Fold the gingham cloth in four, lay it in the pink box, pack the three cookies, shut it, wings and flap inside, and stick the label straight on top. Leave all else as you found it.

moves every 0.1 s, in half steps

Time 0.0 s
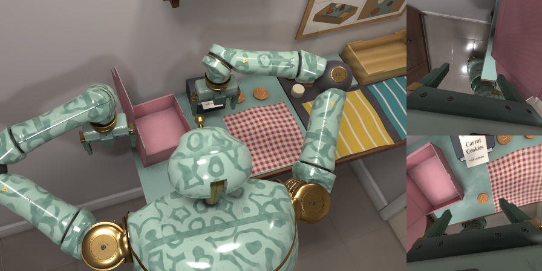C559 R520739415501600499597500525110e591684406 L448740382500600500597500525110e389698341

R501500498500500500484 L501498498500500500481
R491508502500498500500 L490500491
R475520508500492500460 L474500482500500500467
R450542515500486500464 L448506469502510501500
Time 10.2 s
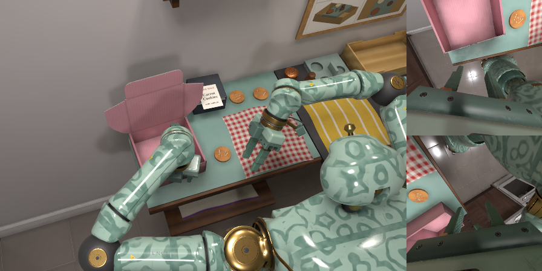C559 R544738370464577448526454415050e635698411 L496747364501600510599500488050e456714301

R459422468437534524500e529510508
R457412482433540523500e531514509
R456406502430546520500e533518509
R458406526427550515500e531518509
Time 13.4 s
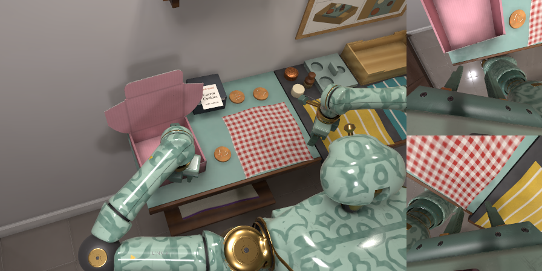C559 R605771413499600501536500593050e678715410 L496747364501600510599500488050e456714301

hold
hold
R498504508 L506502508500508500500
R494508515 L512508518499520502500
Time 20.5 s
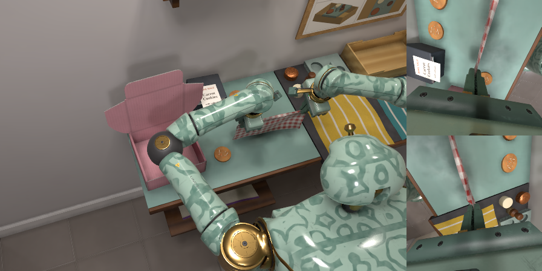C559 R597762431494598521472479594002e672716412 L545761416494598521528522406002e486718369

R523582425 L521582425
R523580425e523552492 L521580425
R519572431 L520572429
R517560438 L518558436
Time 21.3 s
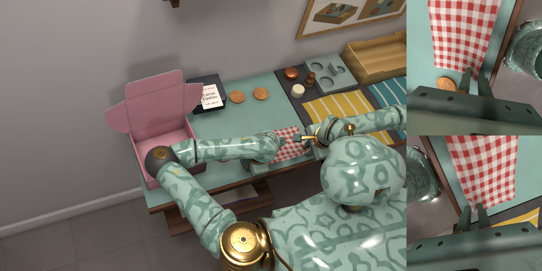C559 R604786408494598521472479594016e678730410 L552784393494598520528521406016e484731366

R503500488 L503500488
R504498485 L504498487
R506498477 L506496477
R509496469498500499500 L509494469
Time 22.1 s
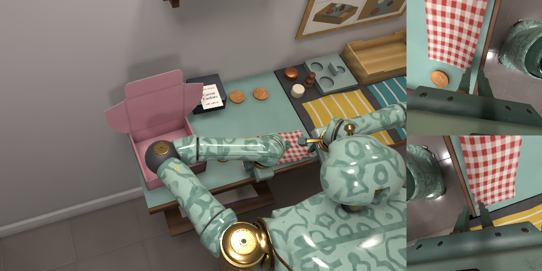C559 R606779401496599515471484595023e679724410 L554778386495599515530516406016e485725368

R527434537481496495500 L513470514493472496500
R538438550481494495512 L521486522495458495505e522482517
R537452548485496496500 L527498528497444495500e531488523
R528466535490496497500 L530500533497436495506
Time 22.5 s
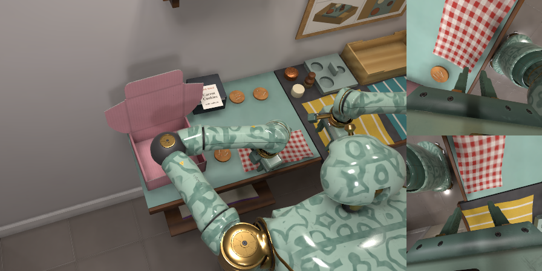C559 R613766410499600502468498595060e686716407 L558774390495599510556511418026e489719371

R514480518494498498500 L530500533497432495500
R505492505 L532498534498432493505
L532500534498434493500
L532498534498432493506
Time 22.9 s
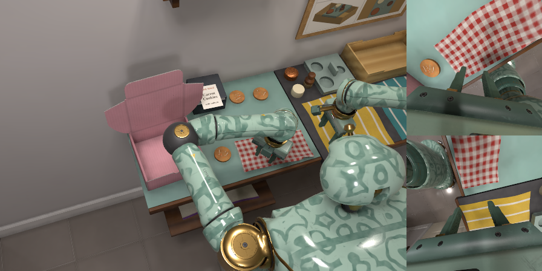C559 R615764413499600499467501595060e687715407 L565774398496600505589506454037e497714376

L532498534497432495500e535488516
L532498534499434496505
L533500532500436494500
L529500531500440494500
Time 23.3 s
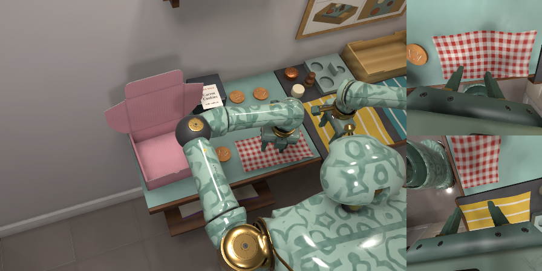C559 R615764413500600499468501595060e687715407 L572774405498600501600502502048e505711379

L523506523499454496500
L515514514499468498500
L509526507501484498500
L501534502
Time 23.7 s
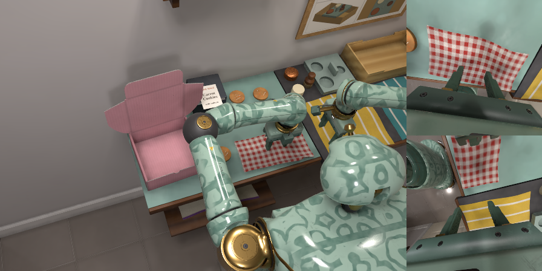C559 R615764413500600499468501595060e687715407 L575776409500600500596500527048e509712381

L500526500500500500500
hold
hold
hold
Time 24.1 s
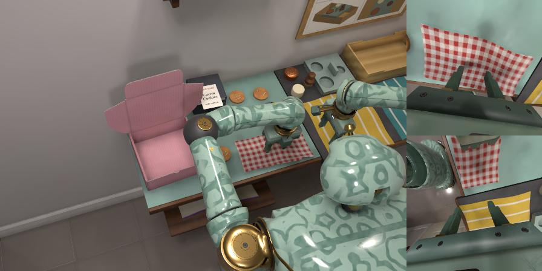C559 R615764413499600499468501595060e687715407 L575781409500600500596500527048e509714381

L501504498
L505516497501504498500
L507524498
L504524501
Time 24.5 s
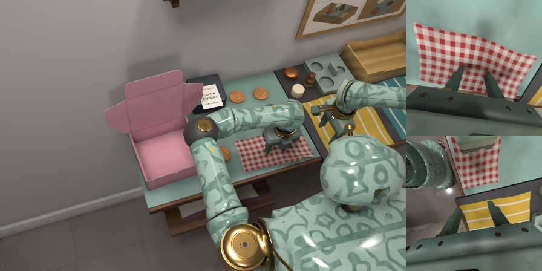C559 R615764413499600499468501595060e687715407 L576784409500600500597500526048e510716381

L499520502
L499516502
L499514504
L497512503
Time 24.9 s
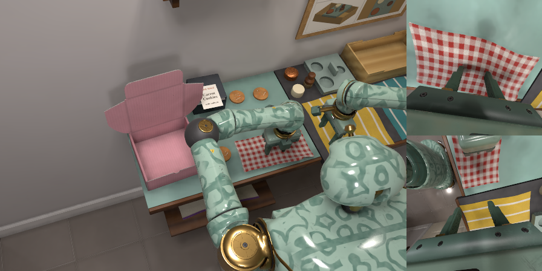C559 R615764412499600499468500595060e687715406 L576785409500600500597500526048e510718381

L496510505500500500490
L496508505
L496508505500500500490
L497508503500500500490
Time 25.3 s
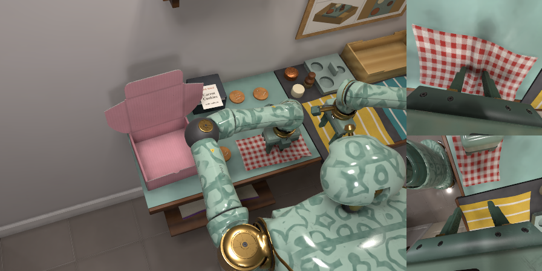C559 R615764413499600499468501595060e687715407 L576785410500600500597500526029e510718381

L497508503500500500490
L497508503500500500490
L497506503500500500490
L499506504500500500491
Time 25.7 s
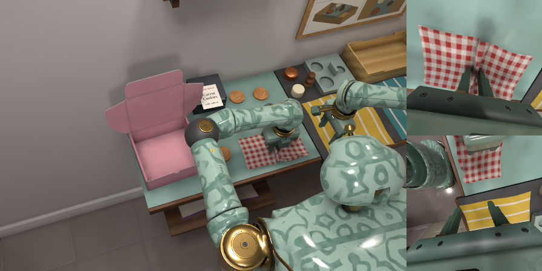C559 R615764413499600499468501595060e687715407 L576785411500600500597500525018e510718381

L499508504500500500491
L497508503500500500495
L497508503500500500495
hold
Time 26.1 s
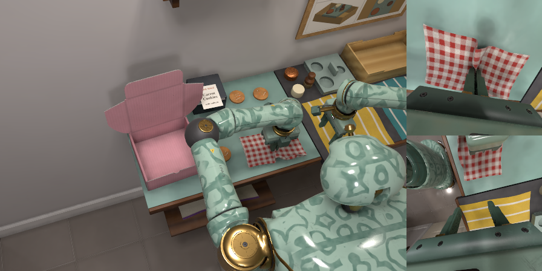C559 R615764413499600499468501595060e687715406 L576785411500600500597499525003e510718381

hold
hold
L498490499
L498476499
L500454500
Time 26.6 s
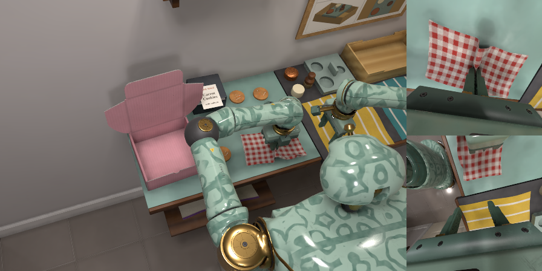C559 R615764413500600499468501595060e687715407 L575783411500600500597500525003e510716381

L500438500
L501442498
L501460498
L500478500
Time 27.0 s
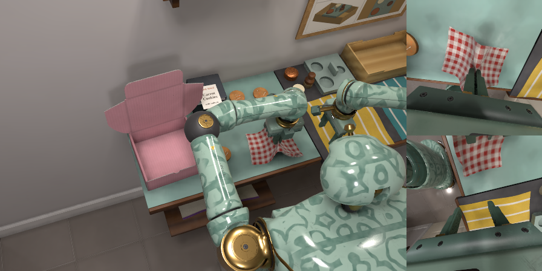C559 R615764413499600499468501595060e687715407 L576773411500600500597500525003e510709381

hold
hold
hold
hold
L499482498
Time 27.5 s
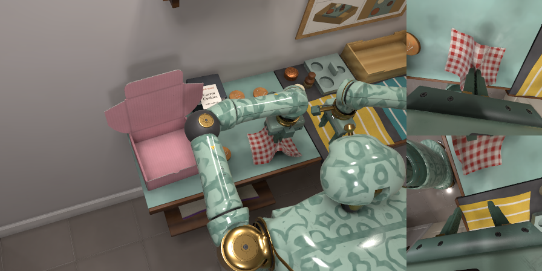C559 R615764413499600499468501595060e687715407 L576772412500600500597500525003e510708381

L499462498
L492450498
L482448499500498500500
L459454499500496500500
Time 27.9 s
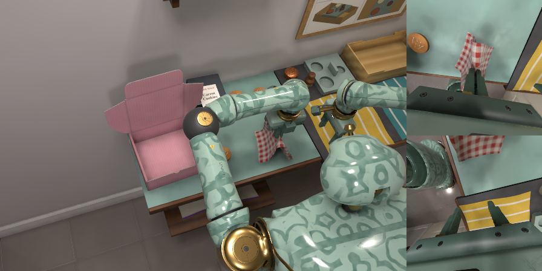C559 R615764413499600499468501595060e687715406 L574762411500600500597499526003e508702379

L435464496500494500500
L408470495500492500500
L390470494500490500500e418490452
L381468494499490502500e417494446
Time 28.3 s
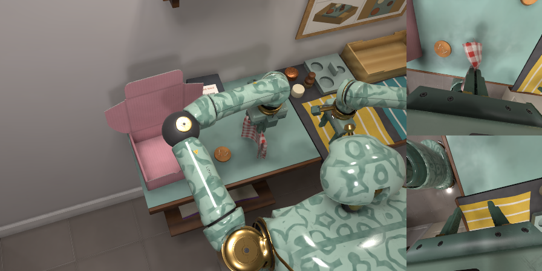C559 R615764413499600499468501595060e687715407 L559756411501600501595499530003e494698371

L381468496499490502500e426494444
L379472495499490502500e431498441
L377480493499492502500
L377494489499494502500
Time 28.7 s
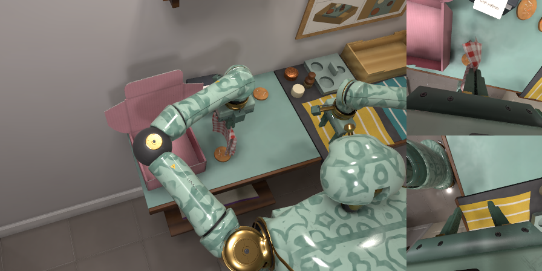C559 R615764413499600499468501595060e687715406 L534750410500600501593499537003e479698358

L379512487
L386530485
L397542482
L413552476
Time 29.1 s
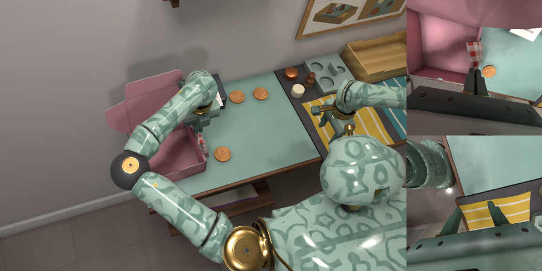C559 R615764413499600499468501595060e687715406 L506755407500600501592500539003e467705345

L427560471
L435562472
L439562473
L441558473
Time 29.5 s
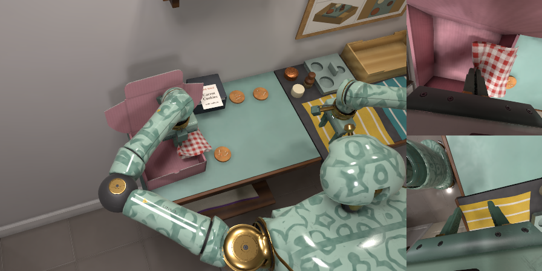C559 R615764413499600499468501595060e687715406 L492768401500600501592500539003e461713335

L443556474
L446550477
L452542478
L460534481
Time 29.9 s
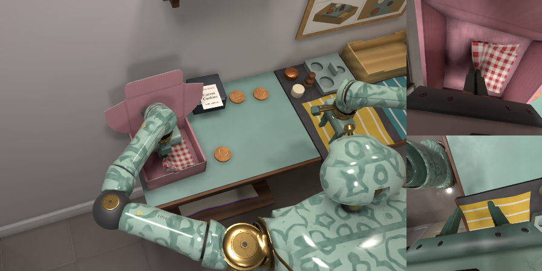C559 R615764413499600499468501595060e687715406 L480779397500600500592500539003e458719327

L467526485500500500513
L478514490
L487504494
L489498495
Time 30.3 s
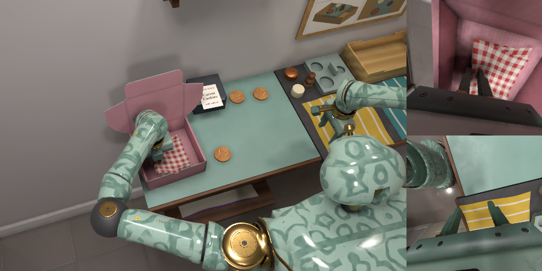C559 R615764413499600499468501595060e687715406 L475783394500600500592500539016e457721324

L487498494
L484498491
L484496491
L488496492
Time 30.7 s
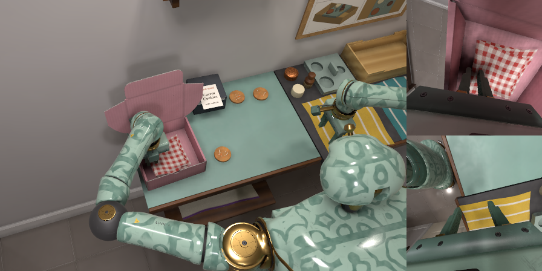C559 R615764413499600499468501595060e687715406 L472783393500600500592500539016e457721322

hold
L500498500
hold
hold
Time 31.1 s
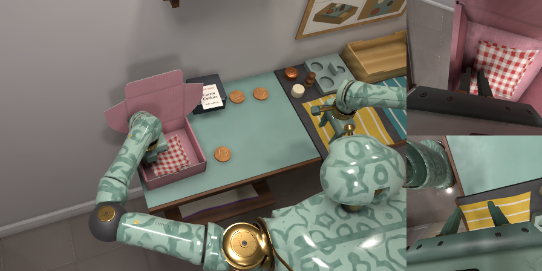C559 R615764413500600499468501595060e687715406 L471782393500600500592500539016e457720321

hold
L501480498
L501458498
L500430500
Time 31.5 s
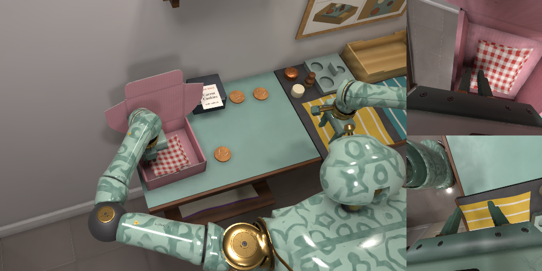C559 R615764413500600499468501595060e687715407 L471778393500600500592500539016e457719321

L502412501
L510418501500504500500
L522438504498510499511
L541464509498522499500
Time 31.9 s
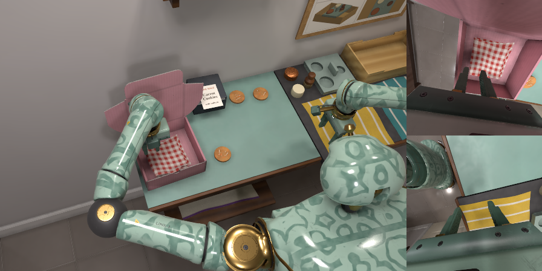C559 R615764413500600499468501595060e687715406 L474761393500600500594500534027e457714322

L561484513500534500515
L588498518500548500500
L608504524500558500515
L620506525498562499500
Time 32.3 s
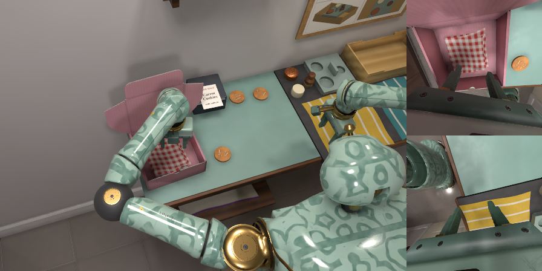C559 R615764413500600499468501595060e687715407 L494761398500600500600500498056e460713331

L622506525498564499514
L620506525501564498500
L612508523501560498508
L595516518501548498500
